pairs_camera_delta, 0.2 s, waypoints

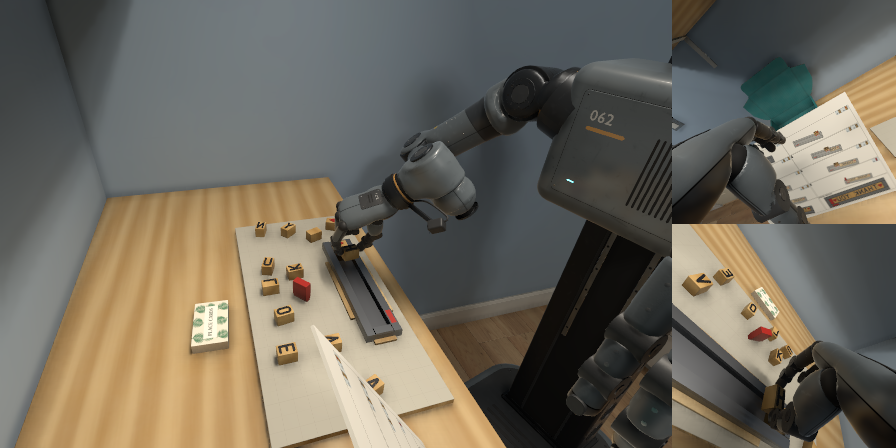R 27 42 755, -17 63 76, -98 -2 -21, 14, tips 16 25 123, 25 66 124, 6 45 64, -14 43 56. L 184 76 212, -4 84 53, 86 -24 45, 96, tips 17 13 122, 29 -106 123, 6 -107 125, -18 -107 121. Base. Camera 509, 4 -84 -53

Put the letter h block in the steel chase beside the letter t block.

R: position x=-3 y=-1 z=+13 rotation rx=+0.7 ry=+6.2 rz=+3.4 grip=-14 thumb thumb_x=+2 thumb_y=+10 thumb_z=-2 index index_x=-1 index_y=-9 index_z=-2 middle middle_x=+0 middle_y=+0 middle_z=+0 ring ring_x=+0 ring_y=+0 ring_z=+0 | L: position x=+0 y=+0 z=+0 | base forward=+0 left=+0 turn_left=+0.0
